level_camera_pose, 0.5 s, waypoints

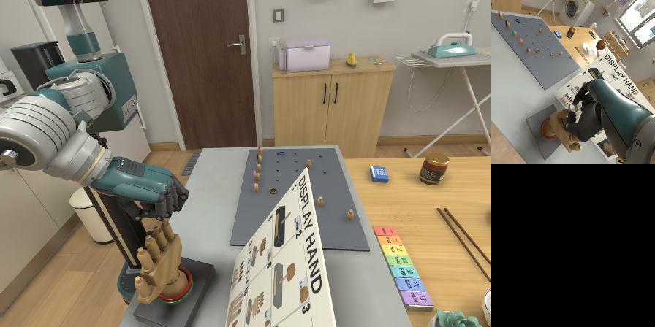R -175 311 316, 1 100 0, 97 0 24, 8, tips 17 31 106, 18 63 108, 6 45 64, -10 42 58, -22 41 52. Base. Camera 513, -5 55 83, 100 9 0
R456578329501600500597500524008t500500500i500500500m500500500r500500500l500500500 B500500500

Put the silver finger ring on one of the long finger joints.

R456580328500600500597500523004t500502499i501496498r500499501l501500500
